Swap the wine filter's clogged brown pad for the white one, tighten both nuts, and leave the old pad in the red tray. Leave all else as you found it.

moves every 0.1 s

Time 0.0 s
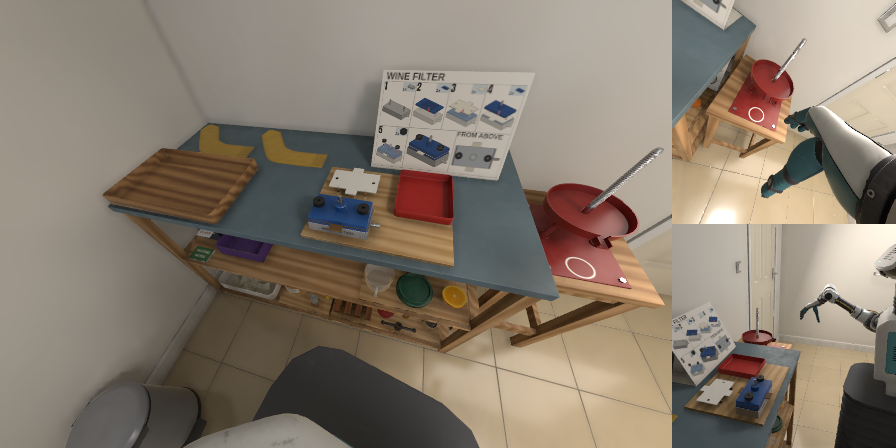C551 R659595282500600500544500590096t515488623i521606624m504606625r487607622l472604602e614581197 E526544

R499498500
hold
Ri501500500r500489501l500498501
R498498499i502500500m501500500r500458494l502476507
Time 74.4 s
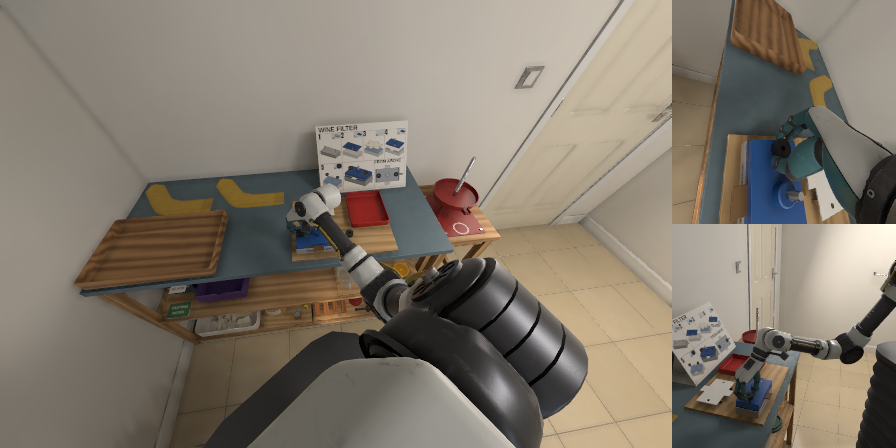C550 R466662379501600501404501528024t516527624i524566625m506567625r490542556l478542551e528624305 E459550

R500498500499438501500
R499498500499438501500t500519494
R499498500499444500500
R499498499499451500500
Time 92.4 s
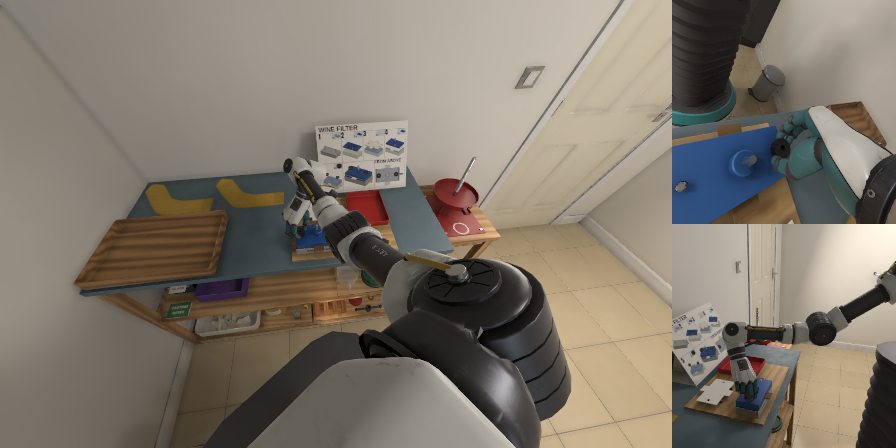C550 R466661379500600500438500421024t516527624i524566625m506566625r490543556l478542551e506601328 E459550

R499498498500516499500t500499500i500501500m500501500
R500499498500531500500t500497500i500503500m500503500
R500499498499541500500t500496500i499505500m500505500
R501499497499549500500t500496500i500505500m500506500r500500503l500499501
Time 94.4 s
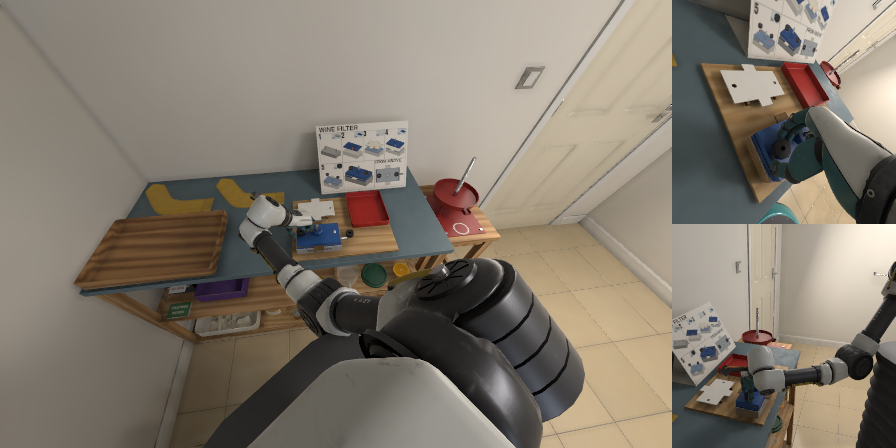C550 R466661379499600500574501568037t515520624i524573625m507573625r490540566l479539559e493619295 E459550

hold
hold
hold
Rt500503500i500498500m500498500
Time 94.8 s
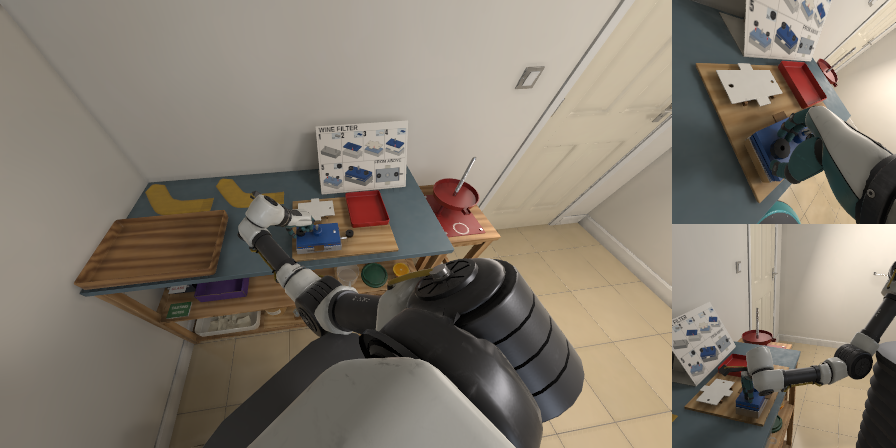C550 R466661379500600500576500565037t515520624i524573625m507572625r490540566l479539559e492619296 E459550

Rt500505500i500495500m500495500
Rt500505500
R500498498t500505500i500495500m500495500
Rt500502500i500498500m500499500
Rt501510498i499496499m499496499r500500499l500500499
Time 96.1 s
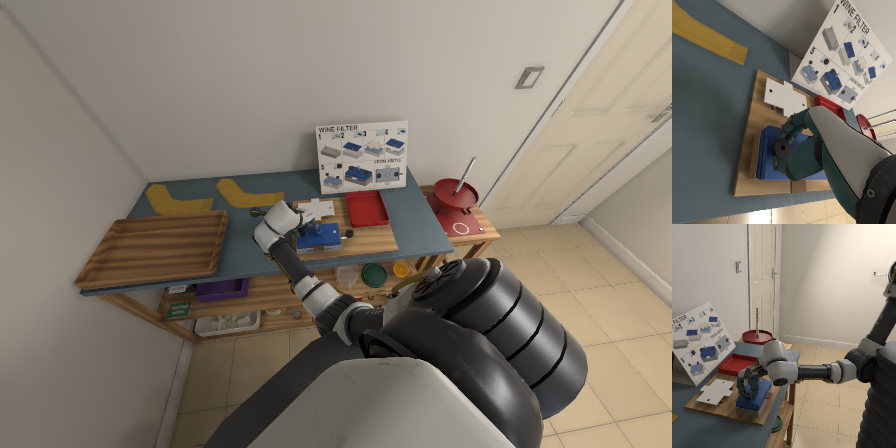C550 R466661379501600499524501597025t515527624i524567625m506567625r490540559l479540554e503626288 E459550

R500498499501436501500t501524492i499488496m500488495l500501498
R500498499500437501500i498488497l500501498
R500498499500438500500r499501499
R500498499500439501500l500501499
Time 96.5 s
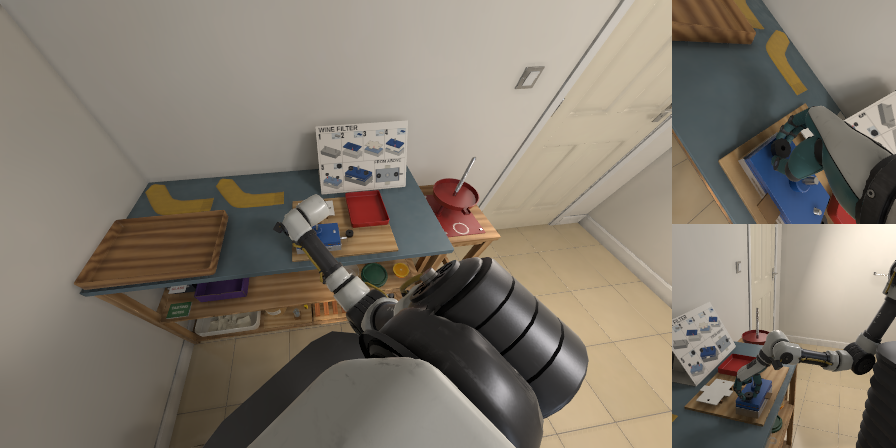C550 R466661379501600500437501578024t515527624i524566625m507567625r490541557l478541551e519629292 E459550

R499498499500439501500
R499498499499438501500m499488496r500501499
R499498499499437500500
R499498499499437500500
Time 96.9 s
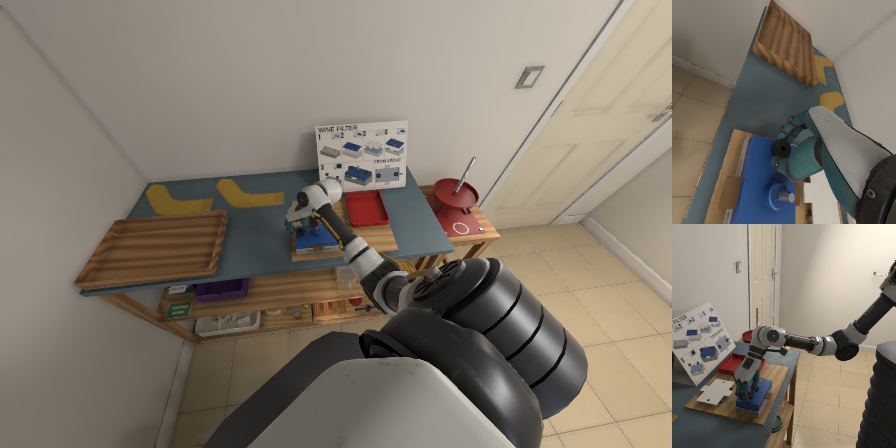C550 R466661379501600501400501508024t515527624i523566625m506566625r490542556l478542551e527623308 E459550

R499498499499438501500
R499498499499441501500t501522493i499490497m500490496r500501499
R499498499499448500500
R499498499499454500500
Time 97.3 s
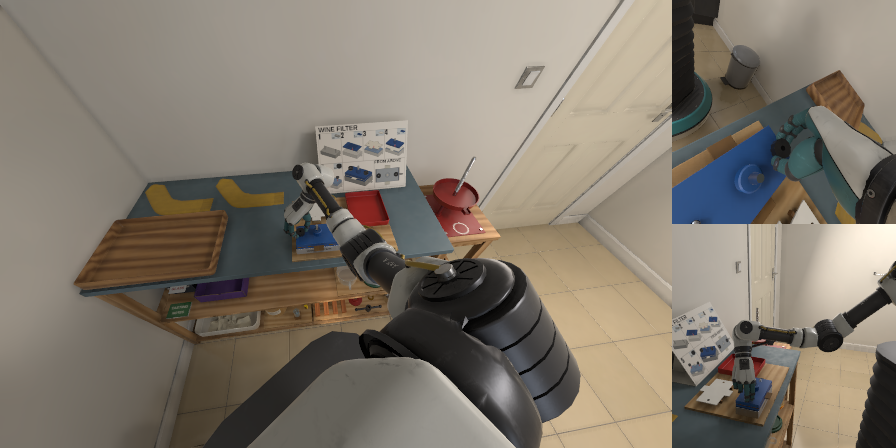C550 R466661379500600501420501440024t516527624i524566625m507566625r490543556l478542551e516610322 E459550

R499498499499464500500t500521493i499491497
R499497498499479500500
R499497498499492499500
Rt500524492i498489497m499489496
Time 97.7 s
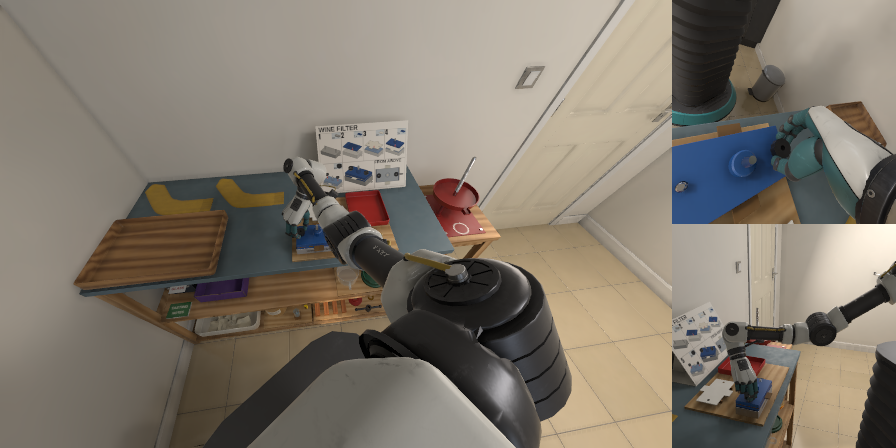C550 R466661379500600500438500421024t516527624i524566625m507566625r490543556l478542551e506601327 E459550

hold
Rt500520494i498491498m499491497
Rt500507498i500497499m500496499
R499498498500503500500t500499500i500501500m501501500
R499498498500516500500t500497500i500503500m501503500
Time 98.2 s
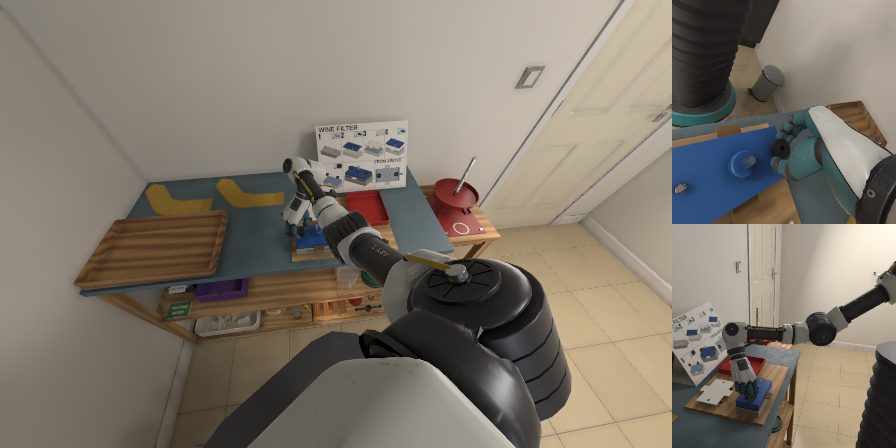C550 R466661379500600500436500423028t516525624i524567625m507567625r490543556l478542551e506601327 E459550

R500498499500531500500t500496500i500505500m500505500
R501499498500541500500t499496500i500506500m500505500r500499502l500499501
R501498498500549500500i500503500r500498506l501498505
R500498497500556500500m500501500r500499504l500499504
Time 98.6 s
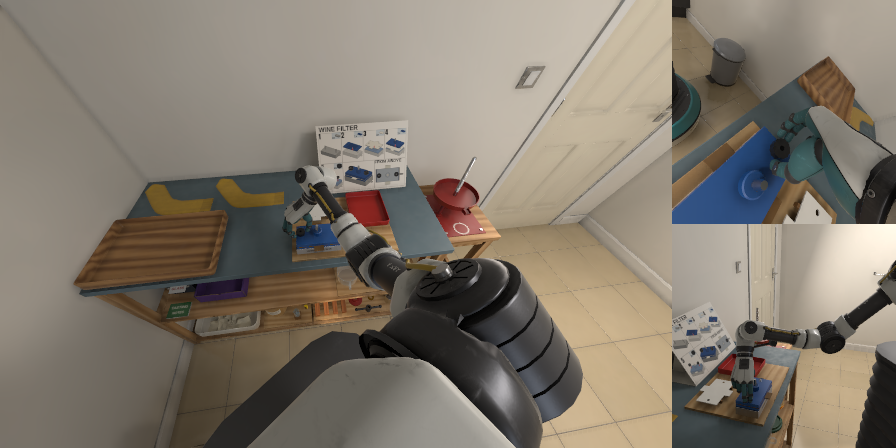C550 R466661379501600500405501468037t515521624i524572625m507573625r490541560l478540554e519613319 E459550

R500498498500560500500r500499507l500499503
R499499498500563501500l501498503
R499499498501562501500r500499504
R499499498501562500500r500500502l501499502
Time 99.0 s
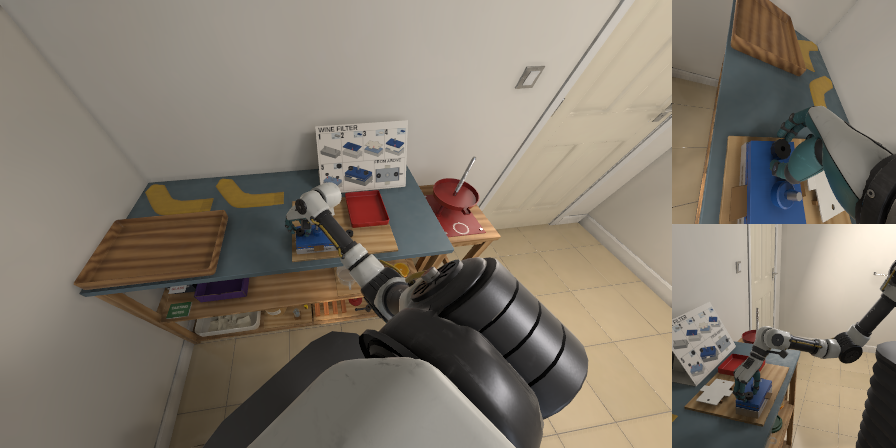C550 R466661378500600499411500546037t515520624i524572625m507573625r490540565l479538558e528625304 E459550

R500499499501560499500t500501500l500500501
R500499499501561499500
R500500499501562499500l500501501
R499499499500562499500
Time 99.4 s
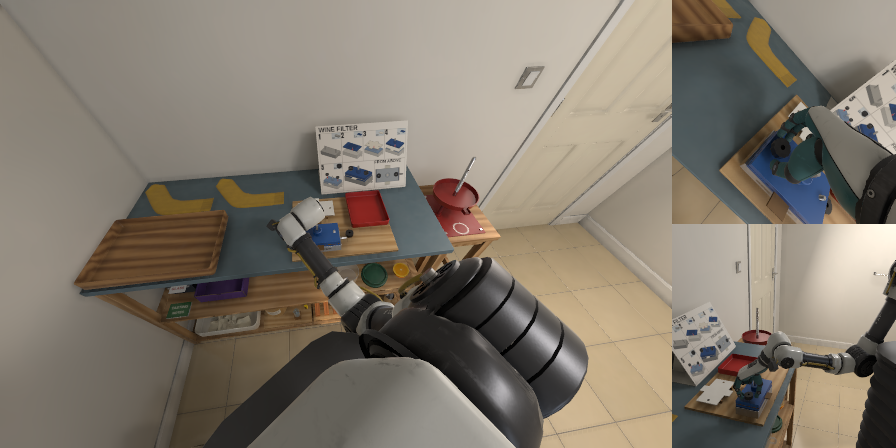C550 R466661379499600499471500596037t515521624i524572625m507572625r490540566l479539559e517629290 E459550

R499499500500563499500l500501501
R499499500500563498500i500501500
R499499499500564498500
R499498499500564498500
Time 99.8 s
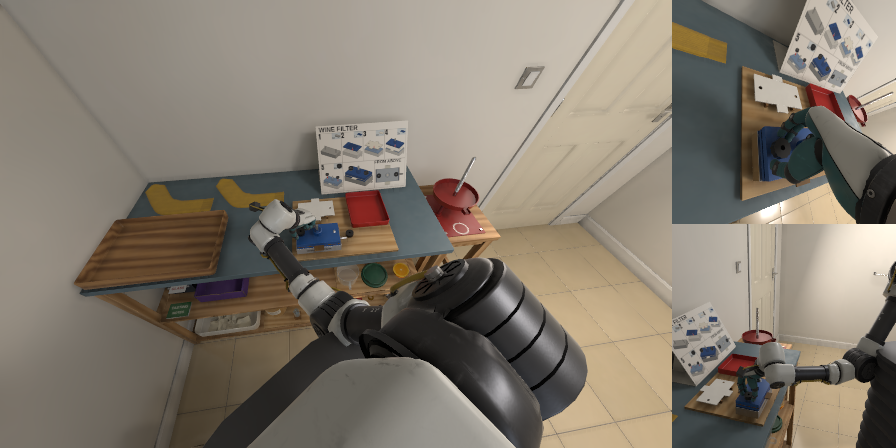C550 R466661379498600500551501586037t515521624i524573625m507572625r490540566l479539559e500625290 E459550

R499497499500548498500
R500497499500525498500
hold
R501498497500501499500
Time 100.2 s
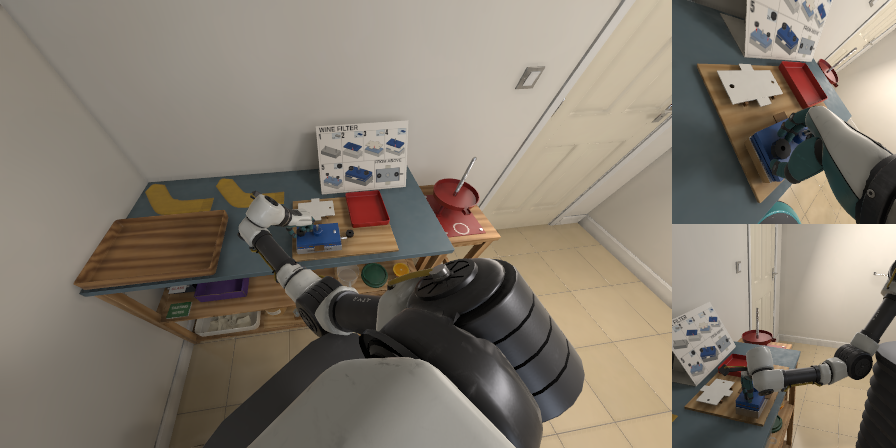C550 R467661379500600500575500566037t515521624i524573625m507572625r490540566l479539559e493619295 E459550

hold
hold
Rt500505500i500496500m499495500
hold
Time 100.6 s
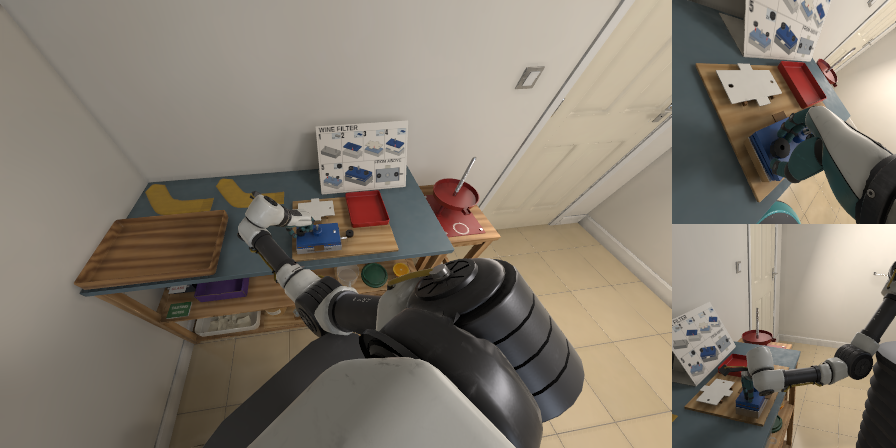C550 R466661379500600500576500565032t515524624i524571625m506570625r490540566l479539559e492619295 E459550

Ri500495500m500495500
R500498499t500504500i500496500m500496500
Rt500501500i500498500m500499500
Rt500507498i499498499m500497498r500500499l500500499
Rt501514496i499495498m500494497r500500497l500500497
Rt501518495i499493498m500491497l501500497
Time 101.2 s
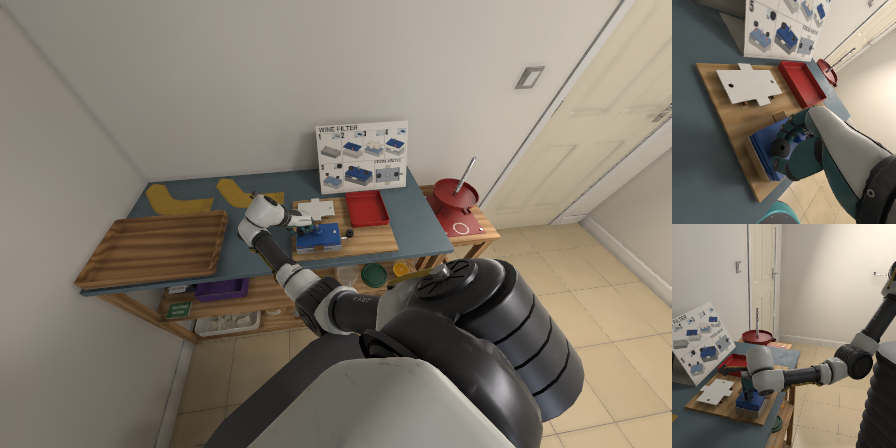C550 R466661379500600500576500565025t515527624i524567625m506567625r490540565l478539558e492619295 E459550

R500498499500493500500t501516495r500500497
R500498499500472500500t501516495i499492498r500500497l501501498
R500498499500451500500l500500498
R500498499500439500500t501517495m500491497r500500497l500500498
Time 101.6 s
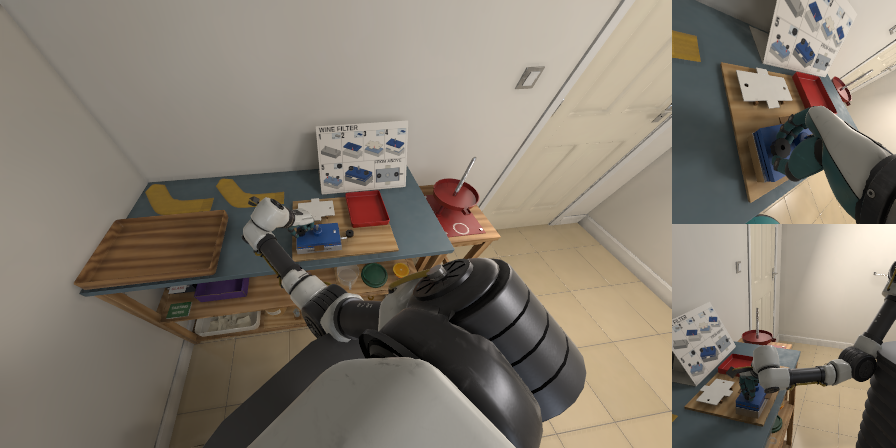C550 R467661379500600499552500586024t515528624i524567625m506567625r490540561l479540555e498623291 E459550

R500498499500437500500t502520494i498491498m499490496l500500498
R500498499500437500500t502522493i498490498m499489496r500501497l500501498
R499498499500436501500t502524492i498489497m500488495l500501498
R499498499500437501500t501523492i499489497m500489496r500501498
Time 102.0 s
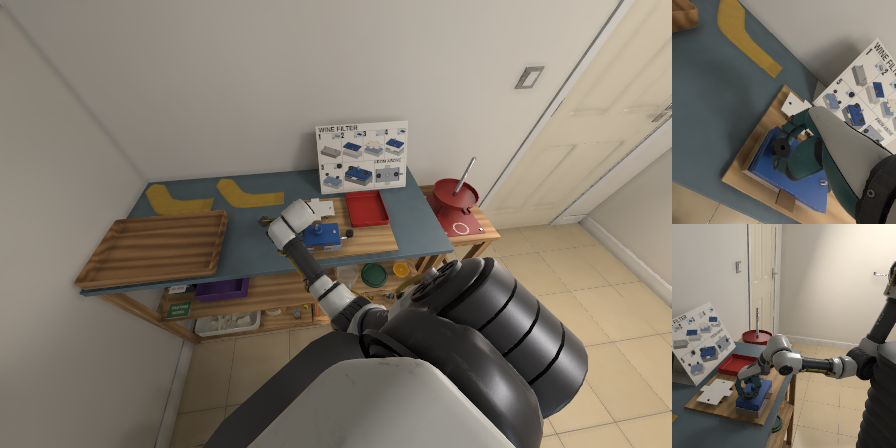C550 R466661379501600499472501596024t516528624i523567625m506566625r490541558l479540552e513629289 E459550

R499498499500439501500l500501499
R499498499500439501500
R499498499499439500500r499501499l500501499
R499498499499438500500
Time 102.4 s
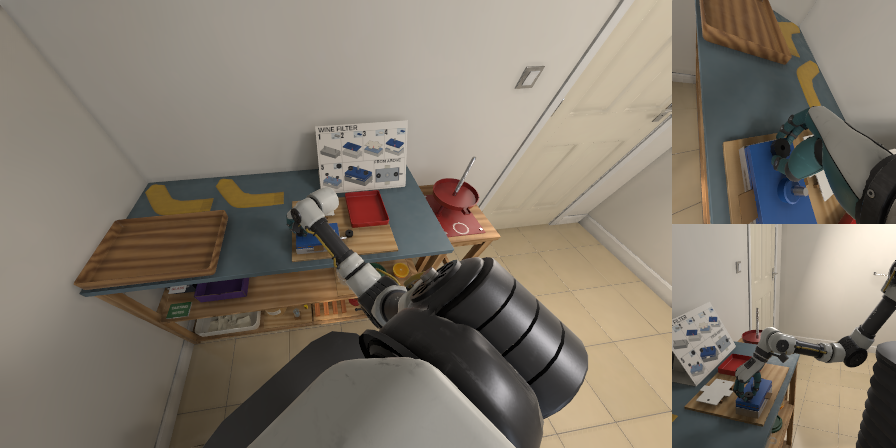C550 R466661379501600500412501547023t516528624i524566625m505566625r490542557l478542551e527626302 E459550

R499498499499437500500
R499498499499438501500
R499498499499440501500
R499498498499445500500
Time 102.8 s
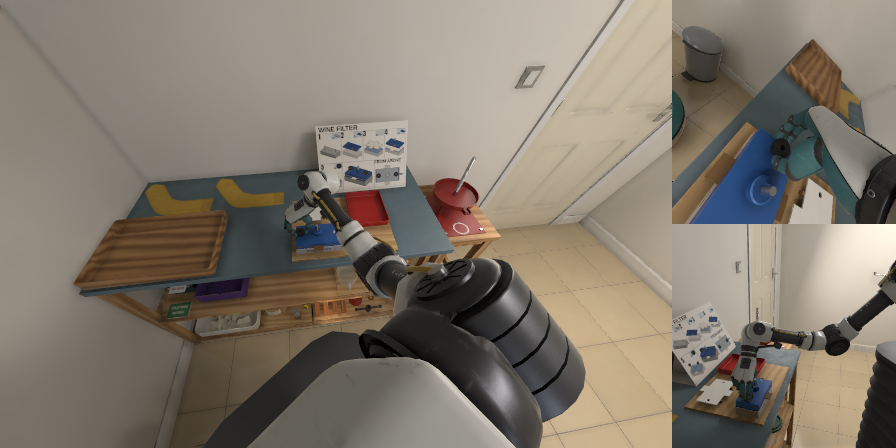C550 R466661379500600501405501469023t516528624i524566625m505566625r490542556l478542551e521615318 E459550

R499498498499451500500
R499498498499457499500
R499498497499471499500
R499498497499486499500
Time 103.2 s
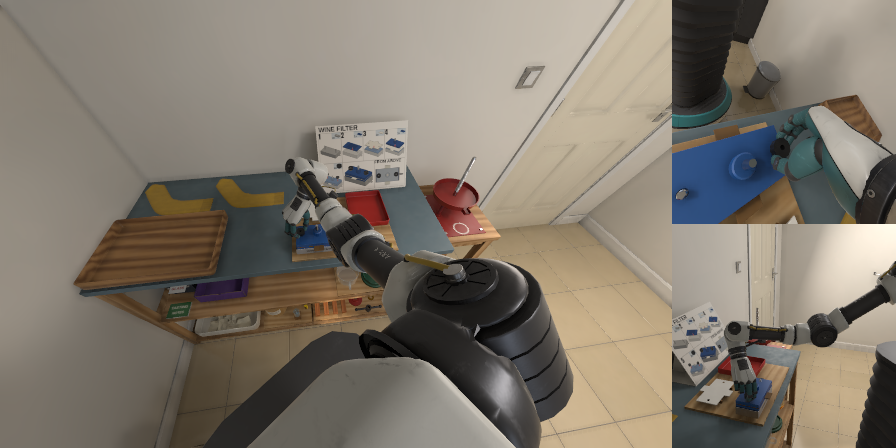C550 R466661379500600500436500423023t517528624i524566625m505565625r490542556l478542551e507602327 E459550

hold
Rt499524492r500501499
hold
Rt499513496i499494498m500494498
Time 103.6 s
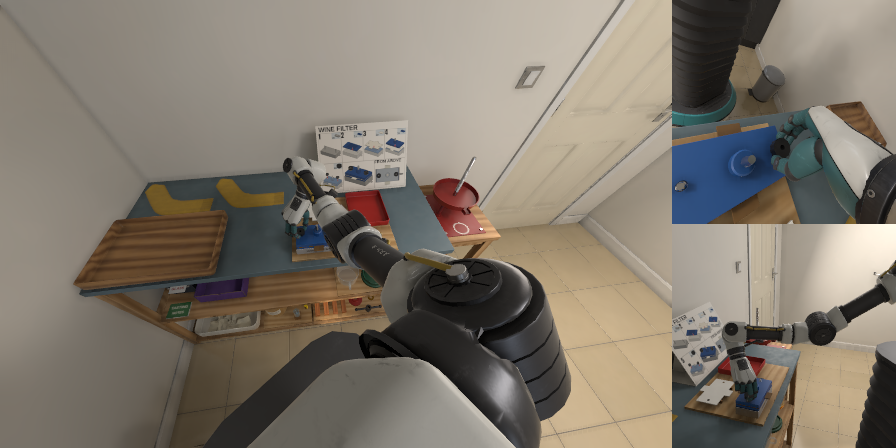C550 R466661379500600500438500421023t516528624i524566625m505565625r490543556l478542551e505600327 E459550

Rt500501500i500499500m500499500r500499500
R499498498500508499500t501498500i500502500m500502500
R500498498500523499500t500497500i500504500m500504500
R501499498500535500500t499496500i500506500m500506500r500499502l500499501
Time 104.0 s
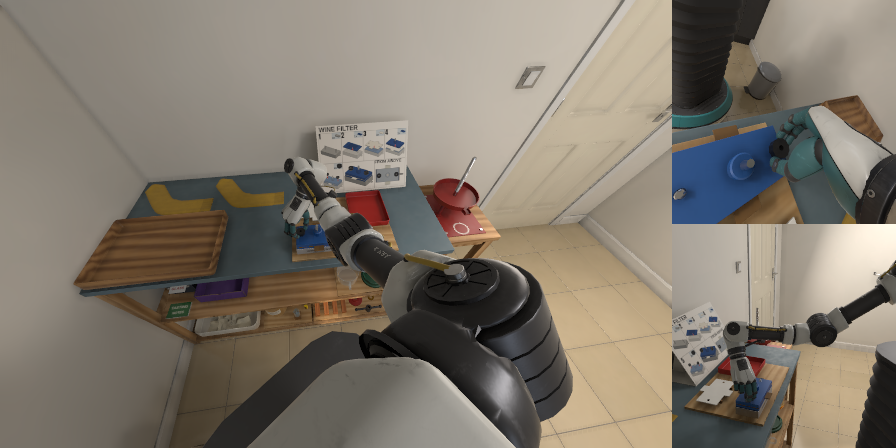C550 R466660379501600500430500429029t517524624i524569625m505567625r490542556l478542551e509604326 E459550

R502499497500544500500t499496500i500505500r500499506l500498504
R501498497500551500500t499497500i500502500m501503500r500499504l501497504
R500498497500558500500t499499500r500500503l501499505
R499499498500562500500r500500502
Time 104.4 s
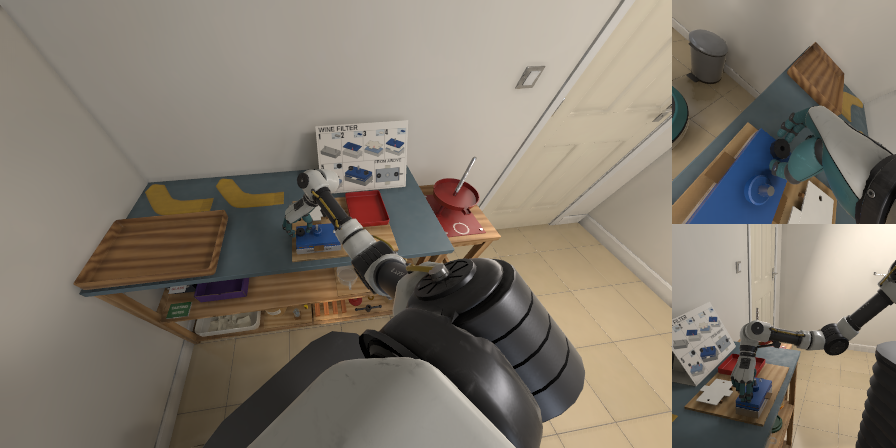C550 R466660378501600500401501485037t516520624i524573625m506572625r490541561l479539555e524617315 E459550

R499499499501563500500l500500503
R499499499501562500500r500500502
R500499499501561500500r500500502l500500502
R500499499501561500500r500500502
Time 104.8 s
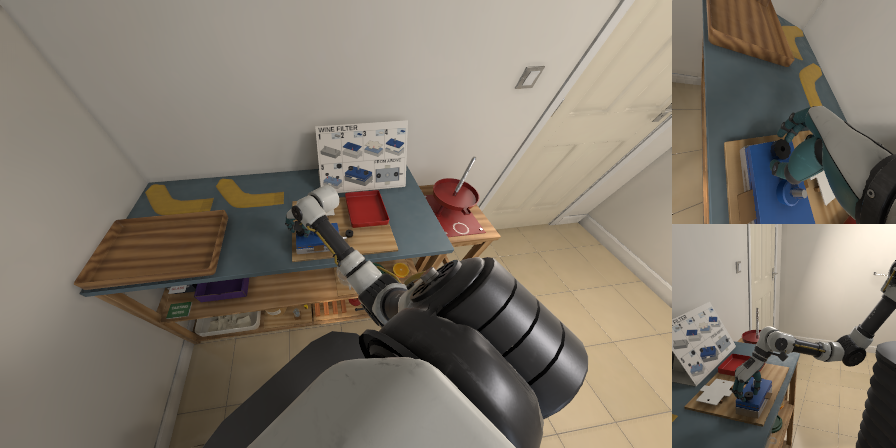C550 R466660379500600499421501561037t515520624i524573625m506572625r490541564l478539558e526627299 E459550

R500499499501561499500r500500502
R499499499501562499500
R499499499500563498500r500500501
R499499499500564498500
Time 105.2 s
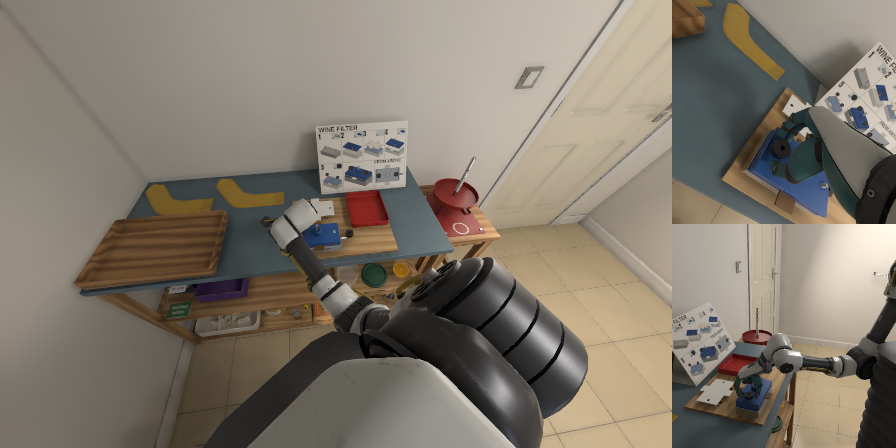C550 R466660379499600499489501599037t515520624i524573625m506572625r490541565l478539559e510629288 E459550

R499499499500564498500
R499499499500563498500
R499498499500558498500
R500497499500539498500
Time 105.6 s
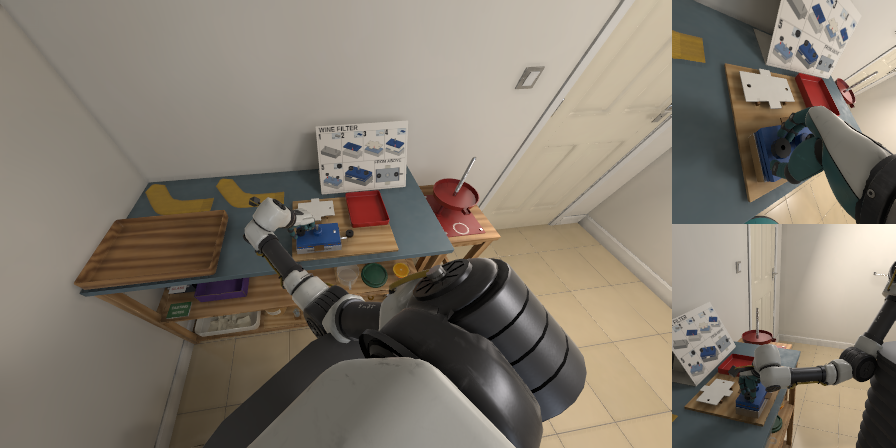C550 R466661379498600500565501576037t515520624i524573625m506572625r490541566l478539559e495621293 E459550

R500497499500517498500
hold
hold
hold
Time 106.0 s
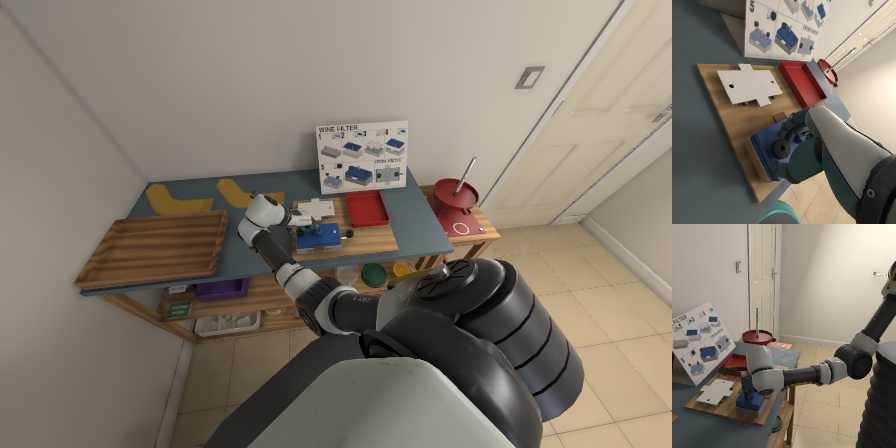C550 R466660379500600500576500566037t515520624i524573625m506572625r490541566l478539559e492619296 E459550

hold
Rt500505500i500496500m500496500
hold
Rt500505500i500496500m500496500
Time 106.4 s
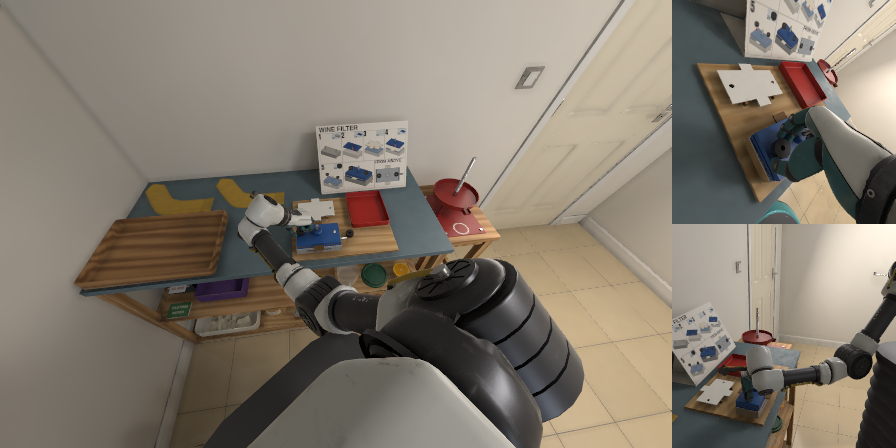C550 R466660379500600500575500566029t515525624i524569625m506569625r490541566l478539559e492619296 E459550

Rt500504500i500496500m500496500
Rt500501500m500496500
Rt500505499i499499500m500498499
Rt501515496i499495499m500494498r500500498l501500498
Rt502524492i498491497m499490496r500500497
R500498498500495500500t502524492i498489497m499489496r500500497l501500497
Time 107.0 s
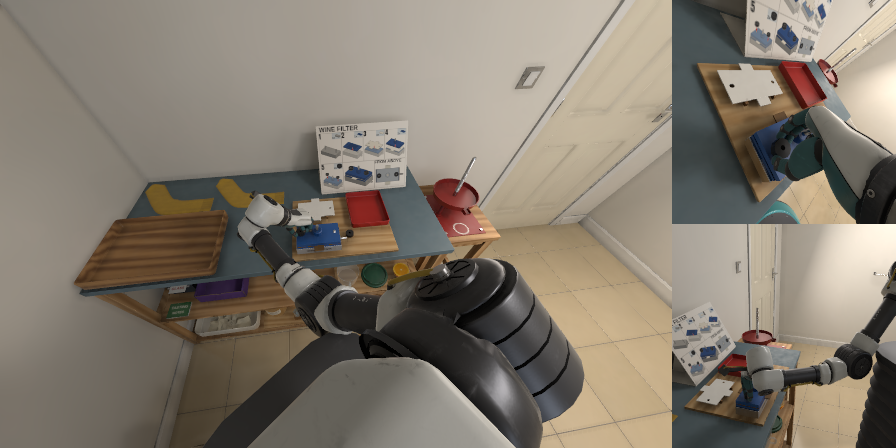C550 R466660379500600500575500566024t515528624i524567625m506567625r490541563l479539557e492619296 E459550

R500499499500477500500t502524492i498488496m499487495r500500497
R501499499500457500500r500500497l501500498
R501498498500444500500i499488497r500500497l500500498
R501498498500441500500i499489497m501489496r500500497l500500498
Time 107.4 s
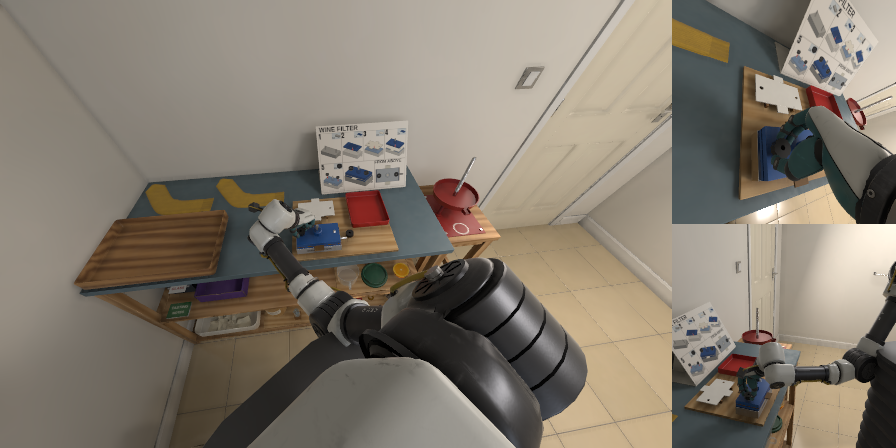C550 R466660379501600499530501595023t517528624i524567625m505566625r490540560l479540555e500625290 E459550

R500498499500440500500
R500498499501440501500t500524492m500489496r500501497l500501498
R500498499500440501500
R499498499500440501500
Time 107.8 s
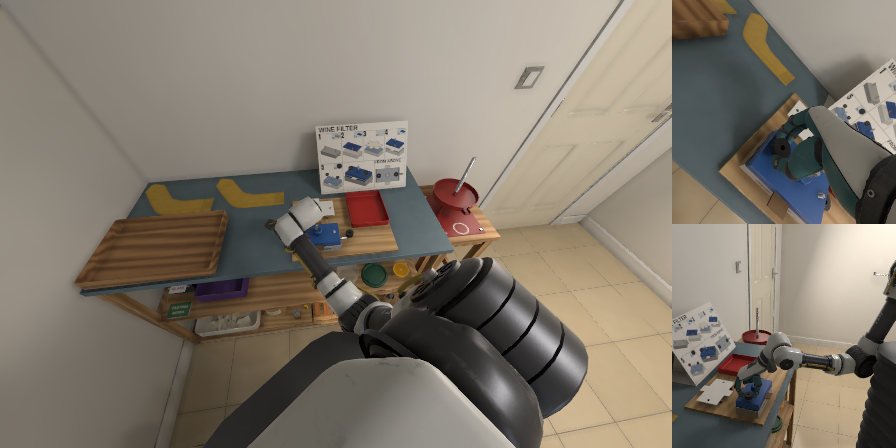C550 R466660379501600499455501589023t517528624i524567625m506566625r490541557l479540552e515629290 E459550

R499498499500440501500r499501499l500501499
R499498499500440501500
R499498499499440501500
R499498499499441501500t499524492r500501499l500501499
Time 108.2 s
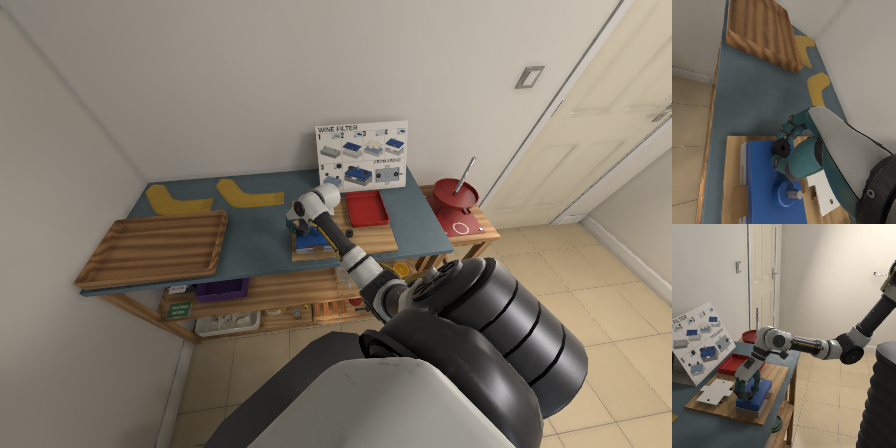C550 R466660379501600500405501532024t516528624i524566625m506566625r490542556l478541551e527625303 E459550

R499498499499441501500
R499498499499445501500
R499497499499462501500
R499496498499480501500
